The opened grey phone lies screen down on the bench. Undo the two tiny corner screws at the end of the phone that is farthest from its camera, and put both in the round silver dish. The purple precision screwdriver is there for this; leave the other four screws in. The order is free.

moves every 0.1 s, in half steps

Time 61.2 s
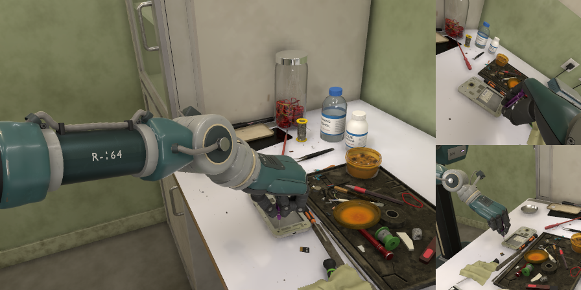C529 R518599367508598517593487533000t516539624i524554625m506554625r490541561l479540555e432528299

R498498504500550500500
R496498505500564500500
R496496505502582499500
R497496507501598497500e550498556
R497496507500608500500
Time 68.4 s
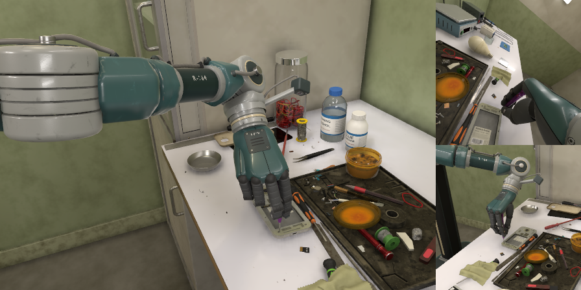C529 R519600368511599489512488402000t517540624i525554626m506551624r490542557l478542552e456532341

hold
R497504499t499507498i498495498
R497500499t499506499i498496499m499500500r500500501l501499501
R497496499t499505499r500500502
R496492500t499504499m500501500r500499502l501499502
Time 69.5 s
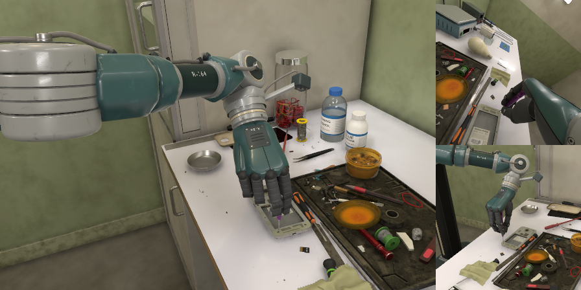C529 R519598368511599489512488402000t516540625i524555626m506553625r490541561l478540555e456531340

hold
Rt499505499
R498498504i499495499m500499500
hold
Ri499495498
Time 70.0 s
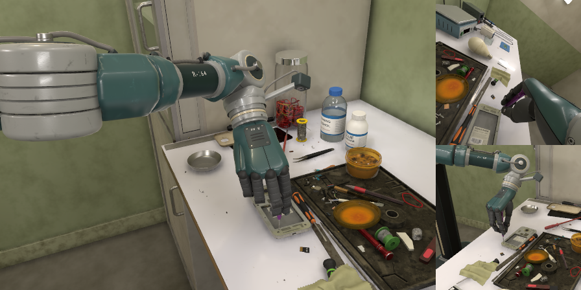C529 R519598368511599489513488402000t516540625i525554627m506553625r490541561l478540555e456531340

hold
hold
hold
R496502500
R496506500
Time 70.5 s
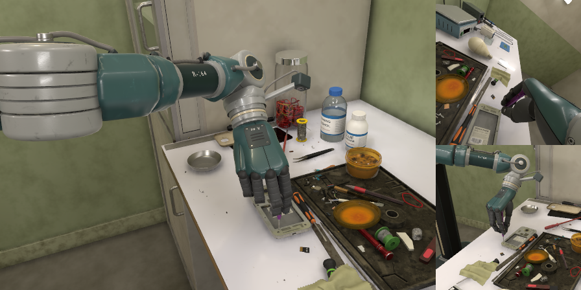C529 R519598368511599489512488402000t516540625i525553626m506553625r490541561l478540555e456531340

R496506500
R497504502
R497504502
R497504502
hold
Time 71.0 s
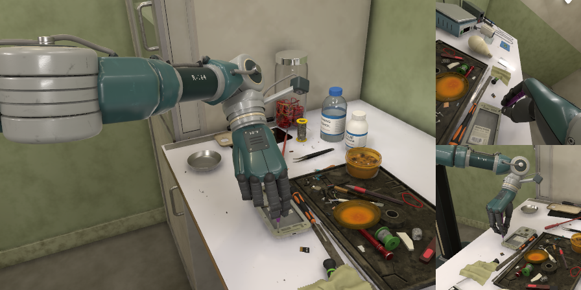C529 R518600368511599489512488402000t516540625i525553626m506553625r490541561l478540555e456532340

hold
Rt500505498r500500499l501501499
Rt500506498i498496499m500498499
hold
R498504501r499500499l500500499
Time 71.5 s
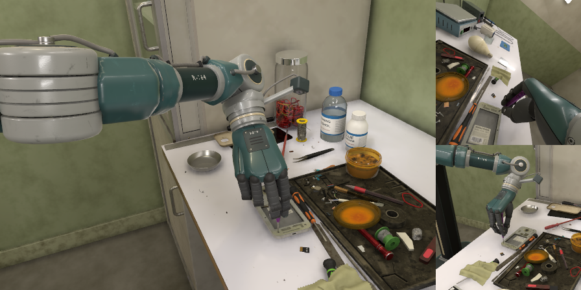C529 R518600368511599489512488402000t516540625i524554626m506553625r490541560l479540554e456532340

R498508501i499495498
R498510501500496500500
R497510499500488500500
R497510499500478500500
R496510498500466500500
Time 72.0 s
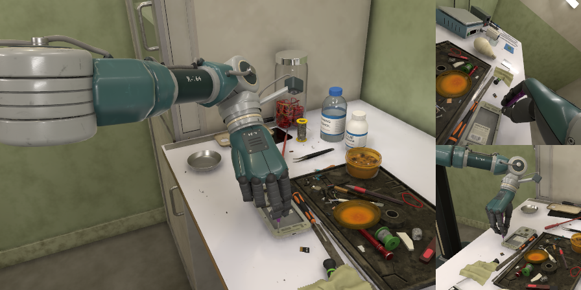C529 R518600368512599490522488403000t516540625i525553626m506552625r490541560l478540554e455532338

R496510498498458501500
R496510498498454501500e484490456
R496510498500456500500e484492456
R494510499500464500500
R494510499500474500500
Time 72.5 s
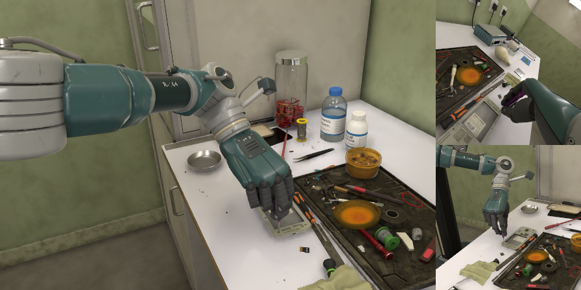C529 R518600368515599495554487417000t517540625i525554626m506551624r490541560l478540554e452529328

R497510499498486501500
R497510499
R497510499501498502500
hold
R497510499
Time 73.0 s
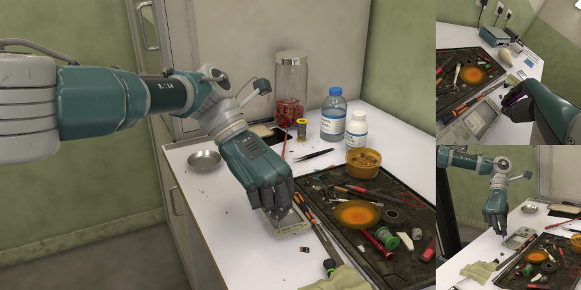C529 R518600368515599496557488419000t517540625i524553626m506551624r490541560l478540554e451529326

hold
hold
R496508500t499504498
R497504499m500501500
R497500499i499496499l500500501
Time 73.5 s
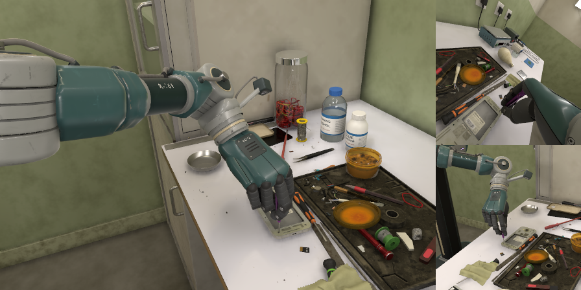C529 R518600368515599496557488419000t517540624i524553626m506551624r490541560l478540554e451529326

R497494499r500500501
R496490500
R497486502t499503499
R497488502
hold
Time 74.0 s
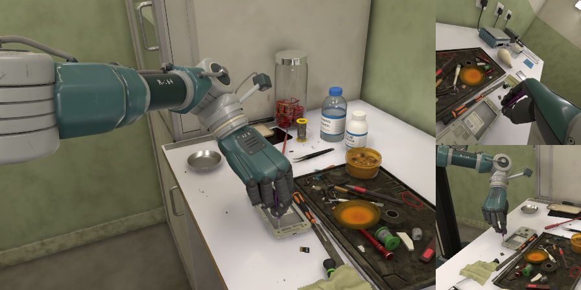C529 R518598368515599496557488419000t516540624i525553626m506552624r490541560l478540555e451528325

hold
R497502499t500503499r500500501l501500501
R496506500
R496506500
R496506500
R498504501
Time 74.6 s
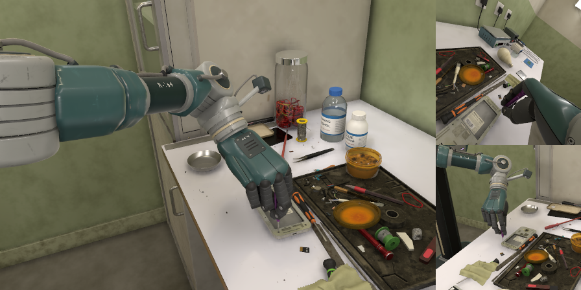C529 R517599368515599496557488419000t516540624i525553626m506552624r490541561l479540556e451529325

R498504501
R498502501
hold
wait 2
R497500502
R498498504
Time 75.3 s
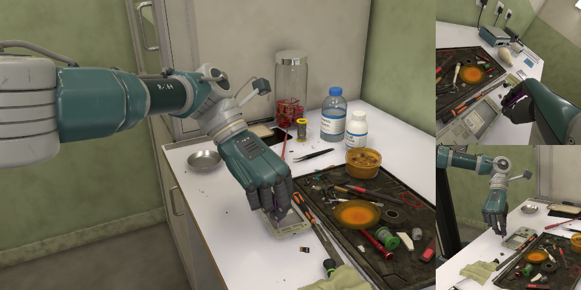C529 R517600368515599496557488419000t516540624i525553626m506552624r490541561l479540556e451529325

hold
hold
R498500501
R497504502
R497506502
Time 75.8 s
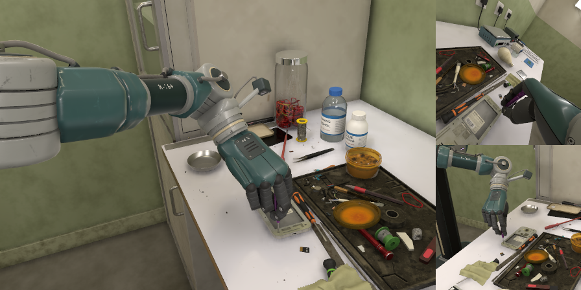C529 R518600368515599496557488419000t516540624i525553626m506552624r490541561l479540556e451529326

R497508502
hold
hold
R497508499500492500500
R497508499500482500500
R496508498500468500500
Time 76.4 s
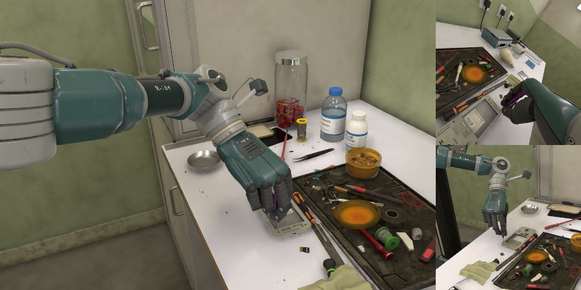C529 R517600368516599496561487422000t516540624i525553626m506552624r490541561l479540556e450529324

R494508499498460501500
R494508499500464500500e481494467
R497508499500474500500
R497508499501484502500
hold
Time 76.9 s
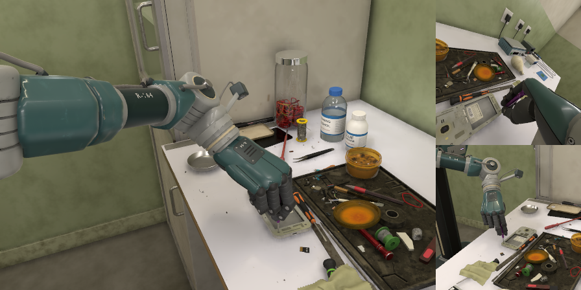C529 R517600368516599500579487440000t516540624i525553626m506552624r490541561l479540556e446528317

hold
R497508502500500500500
hold
hold
hold
R496508500500492500500
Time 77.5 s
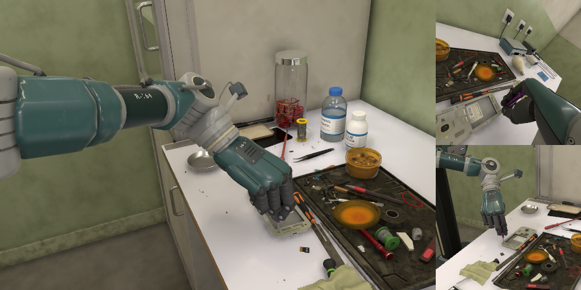C529 R517600368516599500579487441000t516540624i525553626m506552624r490541561l479540556e446528317

R496508500500482500500
R494508499500468500500
R496508498499460503500
R496508498501464502500
R496508500500472500500
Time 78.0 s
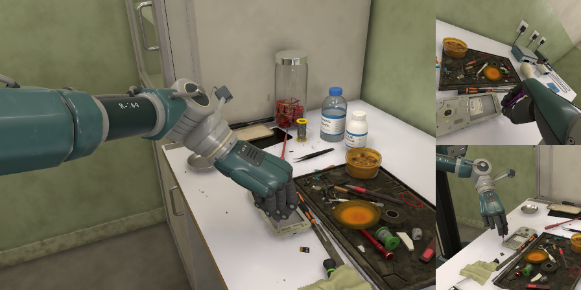C529 R517600368515599504592487462000t516540624i525553626m506552624r490541561l479540556e442528310

R496508500500484500500
hold
hold
R496504500
R496498500
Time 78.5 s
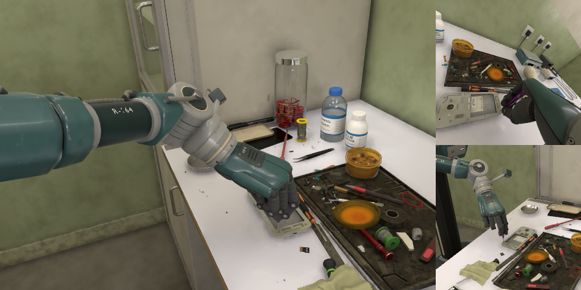C529 R517600368515599505594487468000t516540624i525553626m506552624r490541561l479540556e441528309

R496496500
R497492502
R497494502
R498498501
R497504499
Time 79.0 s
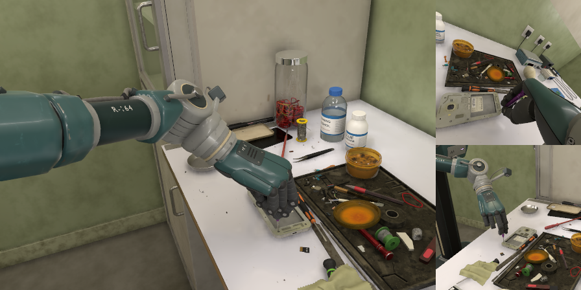C529 R517599368515599505594488468000t516540624i525553626m506552624r490541561l479540556e440528308

R498504501
hold
hold
R498500501
R498496501
hold
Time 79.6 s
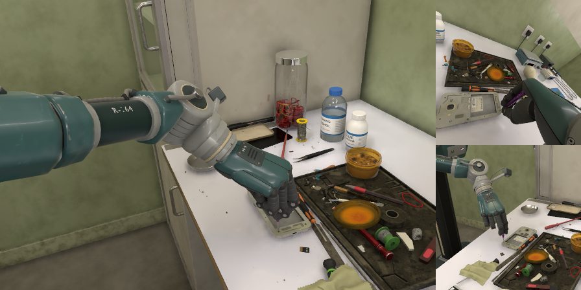C529 R517599368515599505594488468000t516540624i525553626m506552624r490541561l479540556e440528308

R498494501
R497496502
R497500502
R497504502
R498504501e501496502
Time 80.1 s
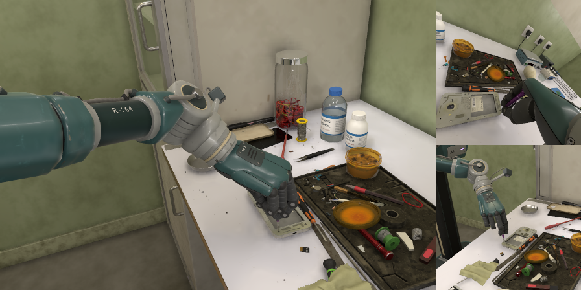C529 R517600368515599505594488468000t516540624i525553626m506552624r490541561l479540556e440528308

R498502501
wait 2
R497506499
R497508499
R497508499500492500500
R497510499500482500500
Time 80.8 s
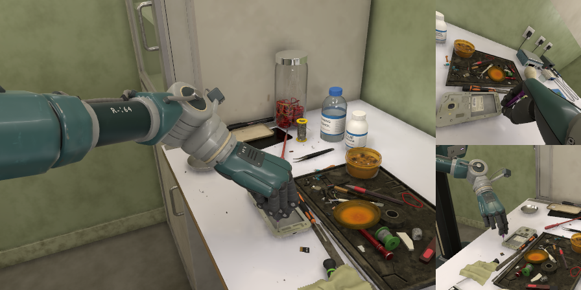C529 R517600368515599506595487471000t516540624i525553626m506552624r490541561l479540556e440528308

R499510498498468501500
R498508497498462501500
R498508497500464500500
R496508498501472502500
hold
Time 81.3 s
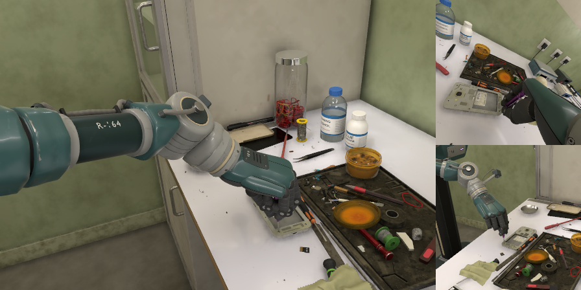C529 R517600368513599510599487498000t516540624i525553626m506552624r490541561l479540556e436528303

R497508499498494501500
hold
hold
hold
hold
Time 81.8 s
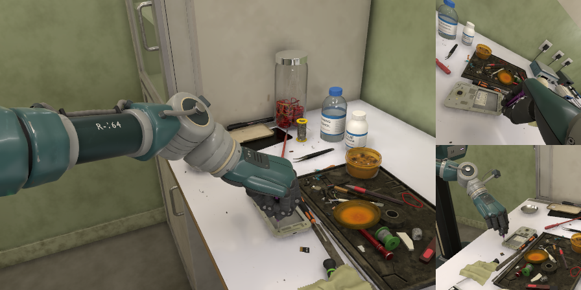C529 R517600368513599509599487499000t516540624i525553626m506552624r490541561l479540556e436528303

hold
R494508499500498500500
R493508497500492500500
R495508496501482502500
R498508497499470503500e489492490
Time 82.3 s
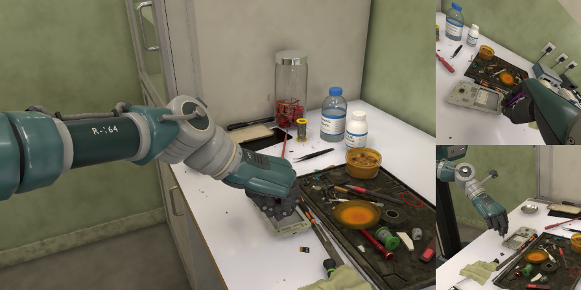C529 R517600368512599511599487507000t516541624i525553626m506552624r490541561l479540556e435528302

R498510497498462501500e489490490
R498508497498464501500
R498508497500472500500
hold
hold
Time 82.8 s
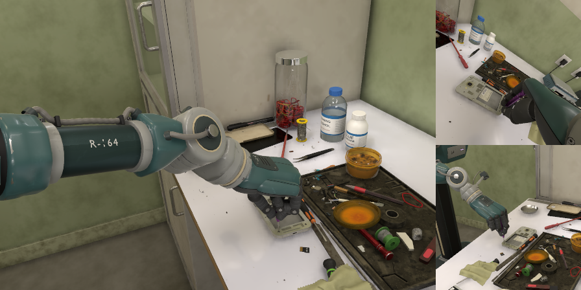C529 R517600367510599513595487529000t517541624i525553626m506551624r490541561l479540556e433527300

R496508500498498501500
hold
hold
hold
hold
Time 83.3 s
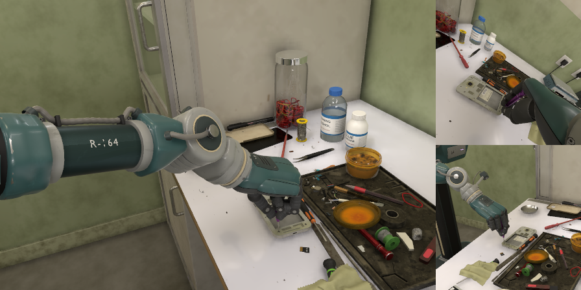C529 R517600367510599513595487530000t517541624i525553626m506551624r490541561l479540556e433526300

R496504500
R496500500t498503499m501501501
R497498499
R497494499
hold
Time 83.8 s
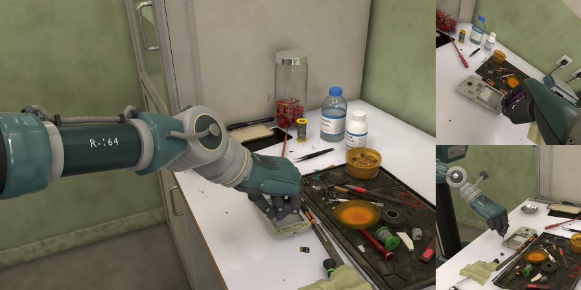C529 R517599367509599513595487530000t516541624i525554626m506552624r490541561l479540556e433526300

R498498501
R498502501
R498504501
R497502502
hold
hold
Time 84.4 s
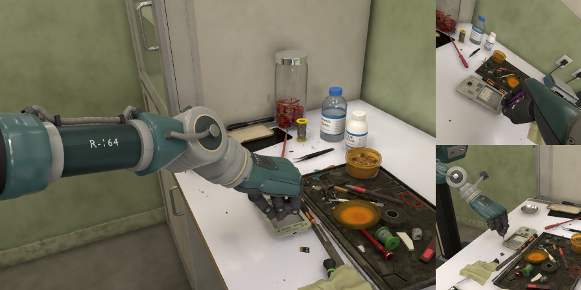C529 R517600367509599513595487530000t516541624i525554626m506552624r490541561l479540556e433526300

hold
Rt500503500
hold
hold
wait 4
Rt501502499
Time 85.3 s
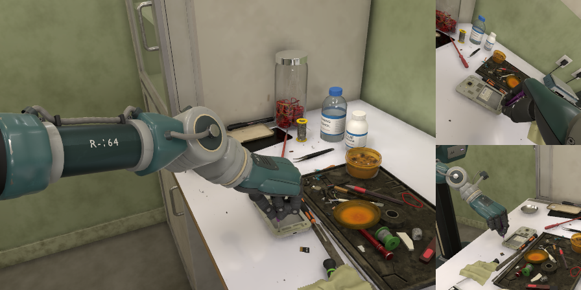C529 R517600367509599513595487530000t516541625i525554626m506552625r490541561l479540556e433526300

hold
hold
hold
R497498502
R497494502
R498490501
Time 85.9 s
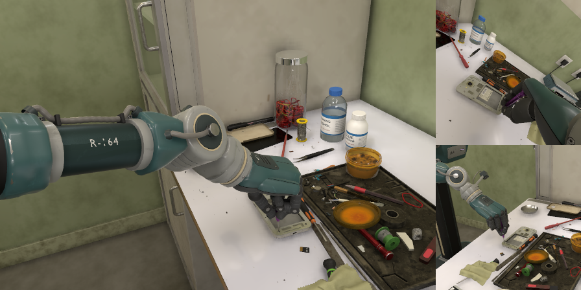C529 R517599367509599513595487530000t516541624i525554626m506552625r490541561l479540556e433526300

R498486501
R497488499
hold
hold
hold
R495500503500522500500
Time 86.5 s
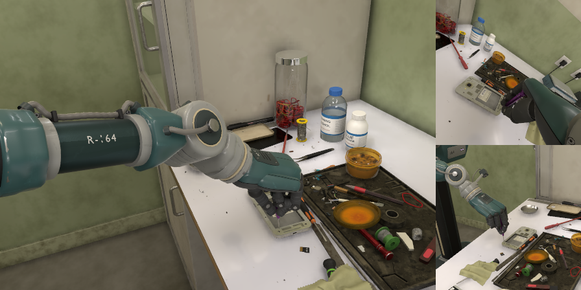C529 R517598367509599513595487530000t516541624i525554626m506552625r490541561l479540556e432526299

R492500503501546502500
R494500506500576500500
R497498507500596500500
R499498510499608498500
R499498510500612500500
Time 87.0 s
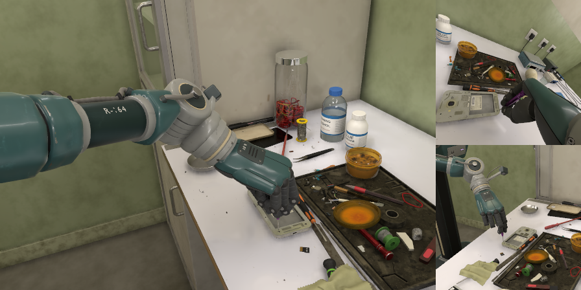C529 R517598367514599505593488466000t516541624i525554626m506552625r490541561l479540556e440528308

R499498510500612500500
R501498509500612500500e564506618
R503498508498610501500e557510620
R503498508498608501500e547514619
R500500507499590503500
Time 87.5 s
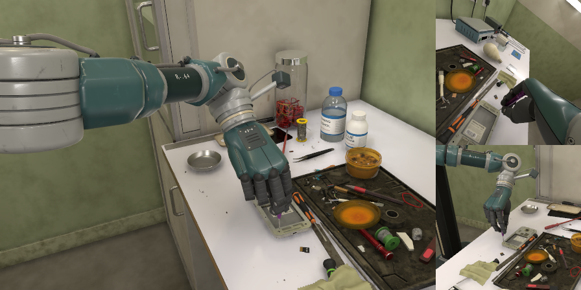C529 R518598368513599491526488404000t516541624i525554626m506552625r490541561l479540556e455530335

R499500506501566502500
R499496503500536500500
hold
hold
hold
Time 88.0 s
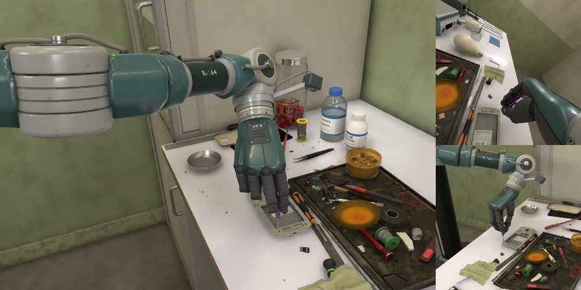C529 R518598369509599487495487401000t516541624i525554626m506552625r490541561l479540556e457533345

R499502503500500500500
R500506504
R500508504
R498506501
R496504500
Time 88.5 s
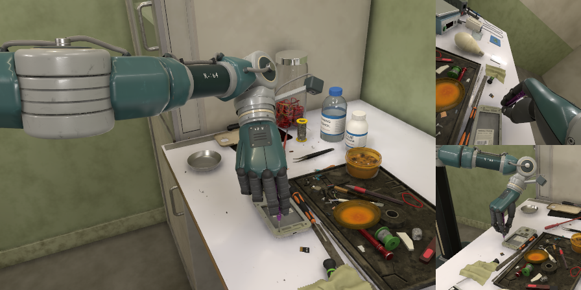C529 R519599369509599487495487401000t516541624i525554626m506552625r490541561l479540556e457534346

R496504500
hold
hold
R498504501
R498506501
R497508499
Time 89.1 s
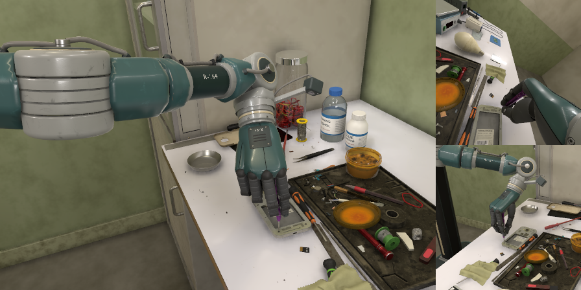C529 R519600369509599487495487401000t516541624i525554626m506552624r490541561l479540556e457534346

hold
R497508499
hold
hold
hold
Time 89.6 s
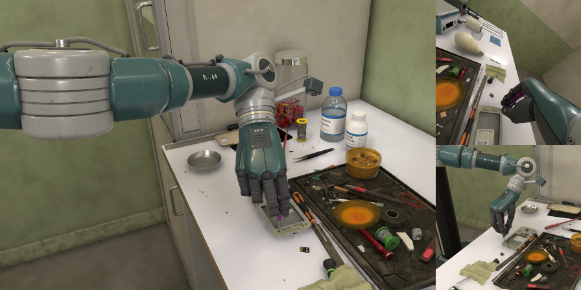C529 R519600369509599487495487401000t516541624i525554626m506552624r490541561l479540556e457534346

hold
hold
hold
hold
R496508500500488500500
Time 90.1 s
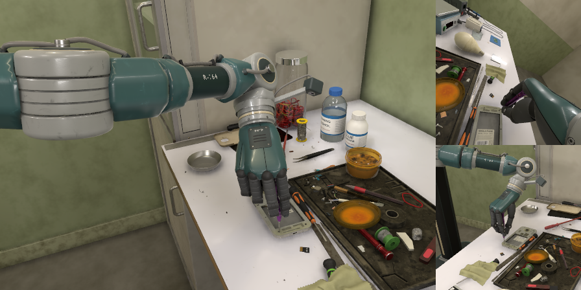C529 R519600369509599487496487401000t516541624i525554626m506552624r490541561l479540556e457534346

R494508499500476500500
R493508497500470500500
R494508499501472502500
R494508499499482503500
R496508500
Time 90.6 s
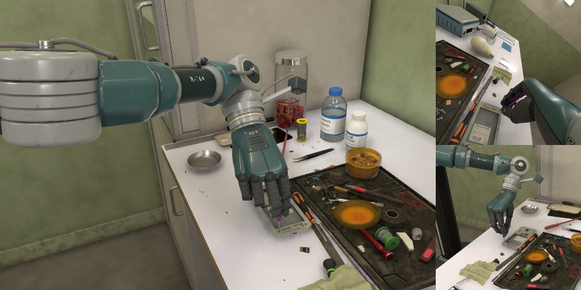C529 R518600369511599489515487402000t517540624i525554626m506551624r490541561l479540556e456533340

R496508500500498500500
hold
R497508499
hold
hold
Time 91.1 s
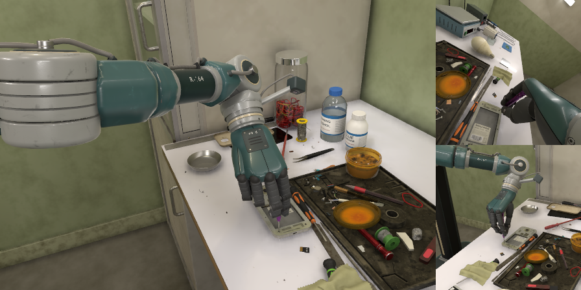C529 R518600369512599489516487402000t517540624i525554626m506551624r490541561l479540556e456533339

hold
hold
R497508499500488500500
R496508498500476500500
R493508497500470500500e494490471
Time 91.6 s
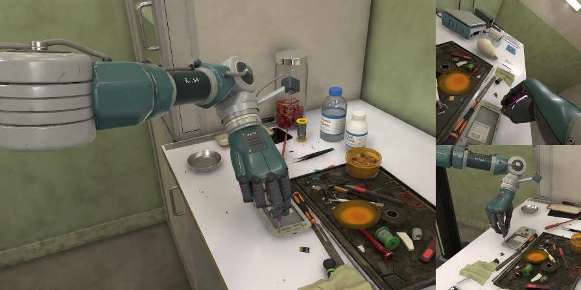C529 R518600369513599491526488404000t517540624i525554626m506551624r490541561l479540556e455533337

R493508497498472501500
R494508499499480503500
hold
hold
hold
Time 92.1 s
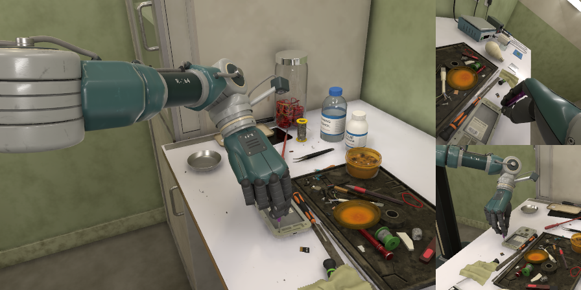C529 R518600369514599492536488408000t517540624i525554626m506551624r490541561l479540556e454531333

R494508499500488500500
R493508497500478500500
R494508494498470501500
R495508496498472501500
R495508496498482501500
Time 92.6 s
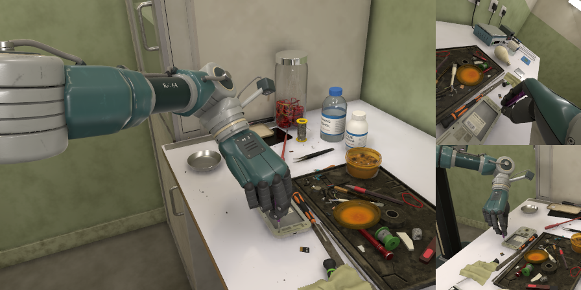C529 R518600368515599495553487416000t517540624i525554626m506551624r490541561l479540556e452530328

hold
R496508498499498503500
hold
hold
hold
R494500499
